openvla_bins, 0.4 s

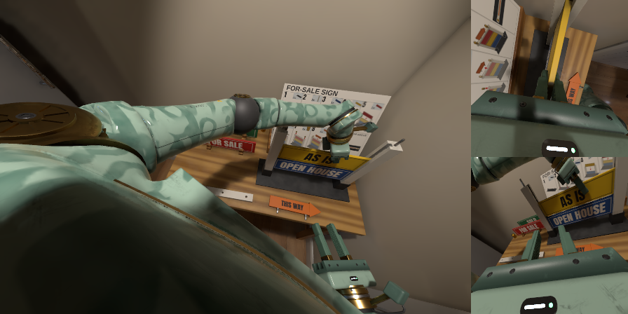R 235 190 415, -6 -74 68, 97 11 20, 36. L 376 6 589, 39 56 73, -21 83 -52, 9. Base. Head 38 58. Camera 717, 0 -53 -85

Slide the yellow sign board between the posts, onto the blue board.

128 128 128 128 128 128 82 128 130 132 128 128 128 0 128 128 128 128 128
